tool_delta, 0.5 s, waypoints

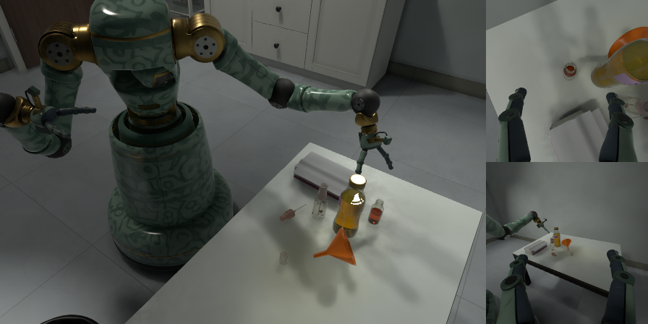R -333 407 613, 98 7 -18, -18 -4 -98, 83, tips 0 -50 96, 0 49 97. L 330 600 683, 19 85 -49, -93 0 -36, 83, tips 0 50 96, 0 -49 97. Camera 730, 0 64 77, 100 0 0

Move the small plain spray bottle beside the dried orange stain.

R500500500500500500500 L500502518500500500481t500488500i500512500
